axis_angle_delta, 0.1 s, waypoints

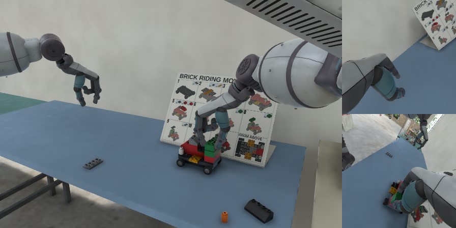R 569 -150 104, 0 0 -100, -4 100 0, 13, tips 23 35 153, 24 81 155, 9 56 78. L 558 403 162, -1 1 -100, -100 10 1, 20, tips 21 -30 153, 23 -86 155, 9 -54 93. Base. Camera -119 -468 447, 79 53 -31, 56 -83 -1

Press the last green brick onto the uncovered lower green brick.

right position: 0.0 0.0 -0.2; rotation: -0.07 0.06 -1.00 0.6; gripper: 1.5; thumb: 0.0 -0.1 0.0; index: 0.0 0.1 0.0; middle: 0.0 0.0 0.0
left position: 0.1 -0.1 0.0; rotation: 0.85 -0.05 0.53 0.3; gripper: 2.0; thumb: 0.0 0.0 0.0; index: 0.0 0.0 0.0; middle: 0.0 0.0 0.0
base: 0.1 0.0 0.0
